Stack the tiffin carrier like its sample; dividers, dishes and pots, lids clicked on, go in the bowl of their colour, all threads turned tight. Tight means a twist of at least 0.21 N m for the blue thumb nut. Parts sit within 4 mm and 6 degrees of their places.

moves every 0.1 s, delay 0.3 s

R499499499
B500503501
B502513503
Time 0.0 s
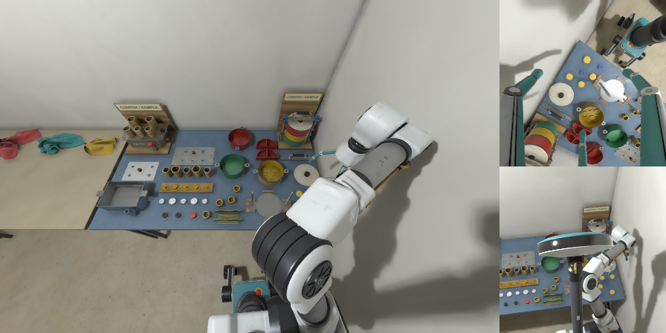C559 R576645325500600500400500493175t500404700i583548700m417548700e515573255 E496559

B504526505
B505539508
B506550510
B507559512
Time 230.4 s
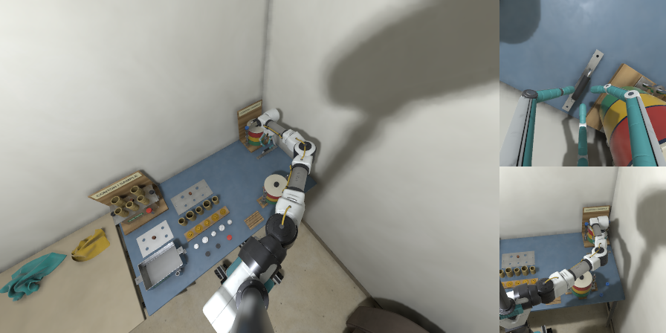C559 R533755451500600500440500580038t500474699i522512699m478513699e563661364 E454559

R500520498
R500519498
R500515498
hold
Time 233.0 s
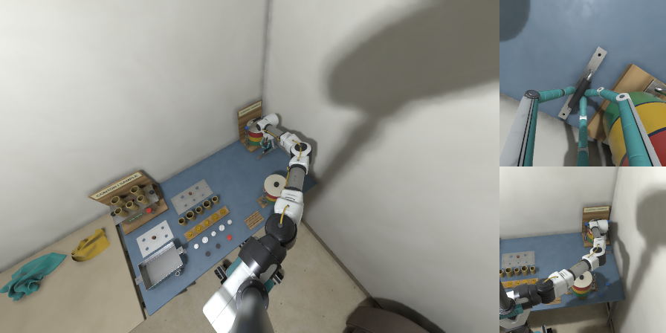C559 R533765451500600500441500580014t500477700i508505700m494505700e560665365 E454559

Rt500509498i491494496m510493495
Rt500515495i484490492m518489491
R500497497t500519493i479488489m522486488
R500492497t500518494
R500485498m521486489
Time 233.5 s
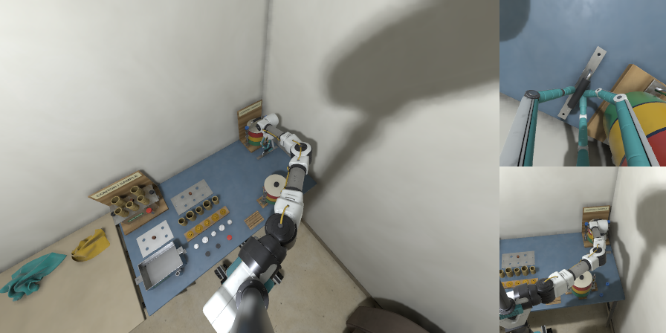C559 R533765451500600500441500580010t500477700i505504700m496503700e560665365 E454559

R500477498
R499473498
R499474498
R500480497
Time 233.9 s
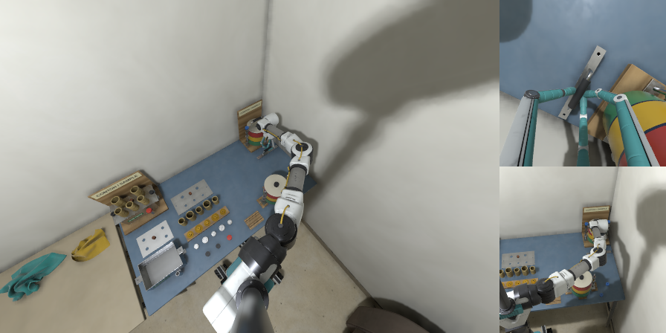C559 R533762450500600500441500580009t500478699i505504699m497504700e561664364 E454559

R500487498
hold
hold
hold
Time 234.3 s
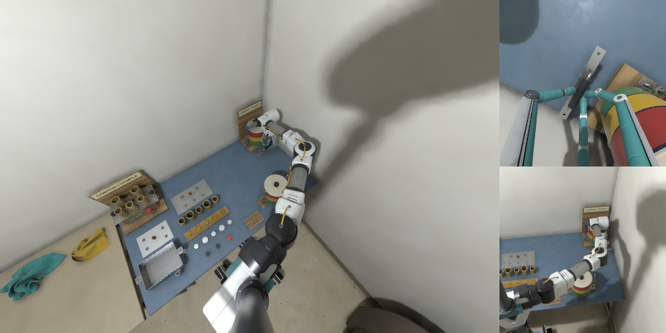C559 R533755450500600500441500581009t500478699i505504699m497504700e563662364 E454559

hold
B494507500
B485518500
B475532500
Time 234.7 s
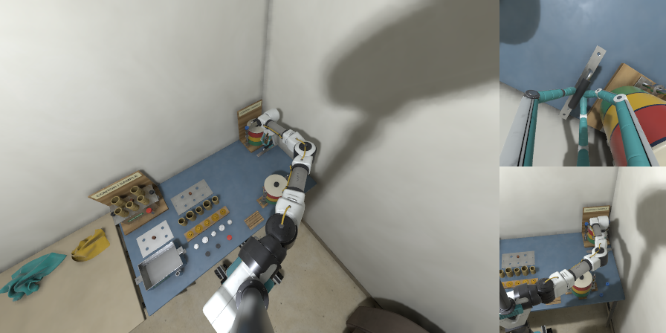C559 R533755451500600500441500580009t500478699i505504699m497504700e563662364 E454559

B468541500
B465545500
R497494494 B467542501
B473534500
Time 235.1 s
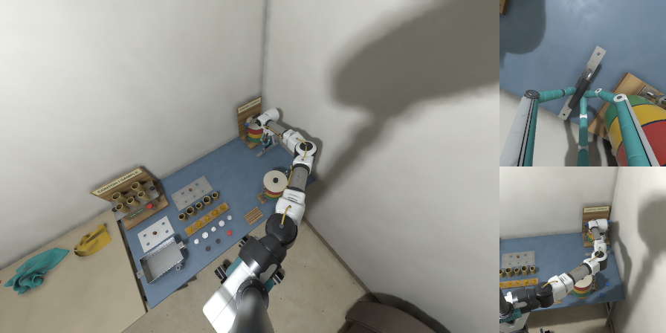C559 R530756447500600499441500580009t500478699i505504699m497504700e561661360 E454559

B482521500
B492507500
hold
hold
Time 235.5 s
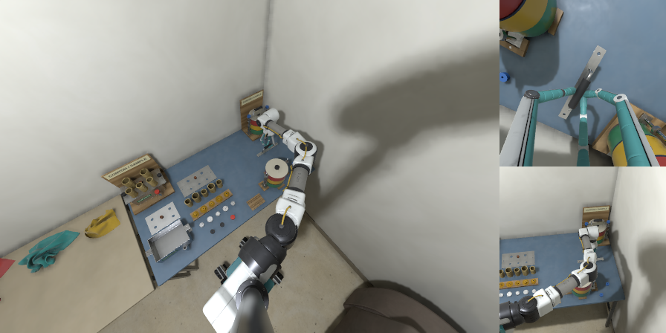C558 R534753452501600501441500580009t500478699i505504699m497504700e565662367 E454559

hold
hold
hold
hold
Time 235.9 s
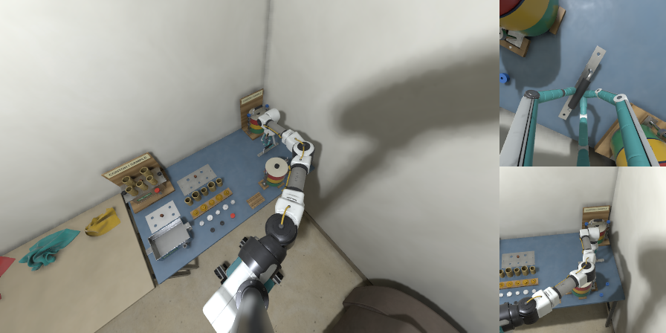C559 R534756451500600499441501581009t500478699i505504699m497504700e562662364 E454559

hold
hold
hold
hold
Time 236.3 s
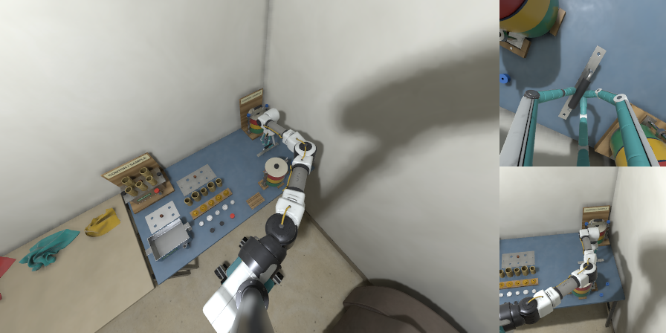C559 R533755450500600500441500580009t500478699i505504699m497504700e563662364 E454559

hold
hold
hold
hold
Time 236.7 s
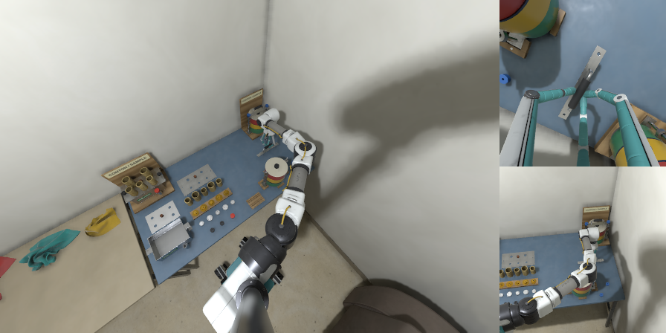C559 R533755450500600500441500580009t500478699i505504699m497504700e563662364 E454559

hold
hold
hold
R499497497
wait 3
R500490497
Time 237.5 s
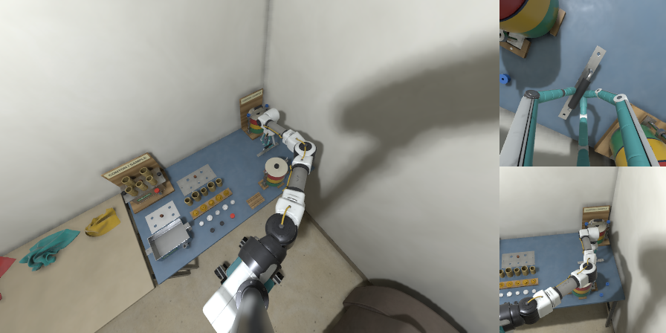C559 R533755450500600500441500580009t500478699i505504699m497504700e563662364 E454559

R501480496
R501467490
R502457484
R502449478
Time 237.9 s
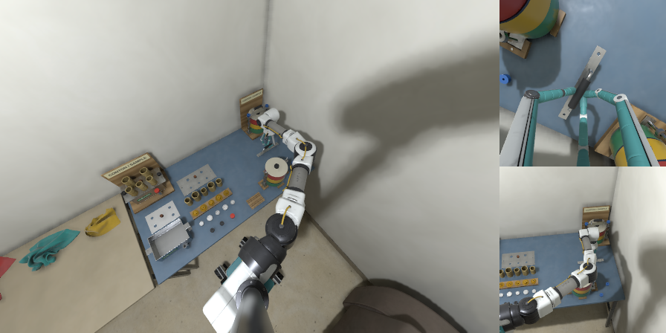C559 R533753450500600500441500580009t500478699i505504699m497504700e564661363 E454559

R503444475
R502442474
R502441473
R503445468
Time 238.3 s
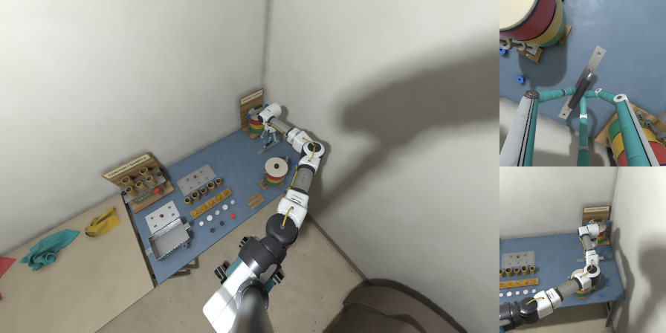C559 R533737444500600500441500580009t500478699i505504699m497504700e573657359 E454559

R504451461
R505464451
R506477444
R506489439
